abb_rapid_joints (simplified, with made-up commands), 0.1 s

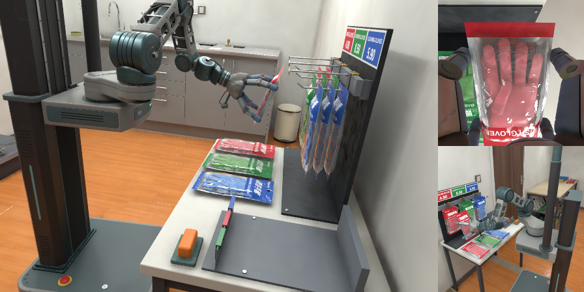R joints 33 -108 50 113 68 -3 26, 596 184 213, 93 -9 -34, 31 68 66, 160, tips 0 -91 157, 90 0 157, 0 90 157, -90 0 157. Torso joints 574. Base. Camera 525 -979 489, -8 92 -38, 99 11 7
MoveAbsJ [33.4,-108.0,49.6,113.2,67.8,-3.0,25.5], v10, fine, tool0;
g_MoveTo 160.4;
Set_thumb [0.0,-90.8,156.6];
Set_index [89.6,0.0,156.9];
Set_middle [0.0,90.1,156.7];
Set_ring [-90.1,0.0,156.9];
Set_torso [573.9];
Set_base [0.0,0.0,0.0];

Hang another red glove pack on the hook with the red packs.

MoveAbsJ [33.3,-106.9,47.1,113.5,67.3,-3.1,23.1], v100, fine, tool0;
g_MoveTo 147.3;
Set_thumb [0.0,-86.1,158.1];
Set_index [82.6,-2.0,159.0];
Set_middle [-2.0,80.1,159.7];
Set_ring [-78.3,-2.0,160.0];
